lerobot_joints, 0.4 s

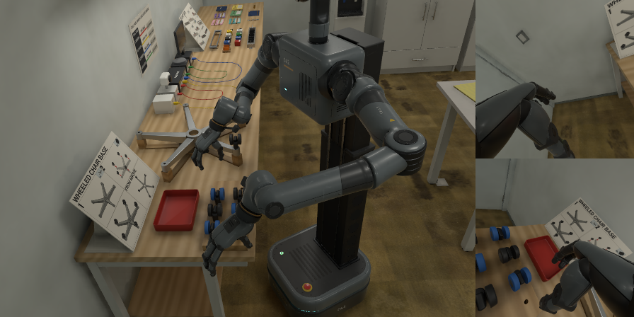R joints 9 39 -45 132 5 -89 60, 449 -117 165, -5 0 -100, 100 -3 -5, 68, tips 16 5 123, 27 89 125, 6 89 124, -13 41 67. L joints 28 83 -31 91 -104 49 -164, 592 381 245, 0 0 -100, -100 0 0, 96, tips 17 13 122, 29 -106 123, 6 -107 125, -18 -107 121. Torso joints 787. Base. Camera 784 993 1032, -30 -74 -60, -90 44 -9
{"right_j1.pos": 9.3, "right_j2.pos": 39.4, "right_j3.pos": -45.1, "right_j4.pos": 132.0, "right_j5.pos": 4.8, "right_j6.pos": -88.8, "right_j7.pos": 60.3, "right_grip.pos": 71, "right_thumb_x.pos": 16.3, "right_thumb_y.pos": 4.5, "right_thumb_z.pos": 123.5, "right_index_x.pos": 27.4, "right_index_y.pos": 88.7, "right_index_z.pos": 124.9, "right_middle_x.pos": 5.6, "right_middle_y.pos": 89.0, "right_middle_z.pos": 124.3, "right_ring_x.pos": -13.1, "right_ring_y.pos": 40.5, "right_ring_z.pos": 66.8, "left_j1.pos": 27.5, "left_j2.pos": 83.3, "left_j3.pos": -31.0, "left_j4.pos": 91.1, "left_j5.pos": -104.0, "left_j6.pos": 49.4, "left_j7.pos": -163.8, "left_grip.pos": 100, "left_thumb_x.pos": 16.9, "left_thumb_y.pos": 12.6, "left_thumb_z.pos": 122.0, "left_index_x.pos": 29.1, "left_index_y.pos": -106.0, "left_index_z.pos": 123.5, "left_middle_x.pos": 5.6, "left_middle_y.pos": -106.9, "left_middle_z.pos": 124.6, "left_ring_x.pos": -18.0, "left_ring_y.pos": -107.0, "left_ring_z.pos": 121.0, "t1.pos": 787.4, "forward.pos": 0.0, "left.pos": 0.0, "turn_left.pos": 0.0}

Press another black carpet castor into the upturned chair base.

{"right_j1.pos": 9.0, "right_j2.pos": 39.5, "right_j3.pos": -45.0, "right_j4.pos": 132.2, "right_j5.pos": 4.7, "right_j6.pos": -88.7, "right_j7.pos": 60.4, "right_grip.pos": 71, "right_thumb_x.pos": 16.4, "right_thumb_y.pos": 4.0, "right_thumb_z.pos": 123.5, "right_index_x.pos": 27.3, "right_index_y.pos": 88.7, "right_index_z.pos": 125.0, "right_middle_x.pos": 5.6, "right_middle_y.pos": 89.1, "right_middle_z.pos": 124.8, "right_ring_x.pos": -13.3, "right_ring_y.pos": 40.4, "right_ring_z.pos": 66.3, "left_j1.pos": 27.7, "left_j2.pos": 83.3, "left_j3.pos": -31.0, "left_j4.pos": 91.4, "left_j5.pos": -104.2, "left_j6.pos": 49.6, "left_j7.pos": -163.4, "left_grip.pos": 100, "left_thumb_x.pos": 16.8, "left_thumb_y.pos": 12.6, "left_thumb_z.pos": 122.0, "left_index_x.pos": 29.1, "left_index_y.pos": -105.9, "left_index_z.pos": 123.5, "left_middle_x.pos": 5.6, "left_middle_y.pos": -106.9, "left_middle_z.pos": 124.6, "left_ring_x.pos": -18.0, "left_ring_y.pos": -107.0, "left_ring_z.pos": 121.0, "t1.pos": 787.4, "forward.pos": 28.9, "left.pos": 2.3, "turn_left.pos": 9.0}
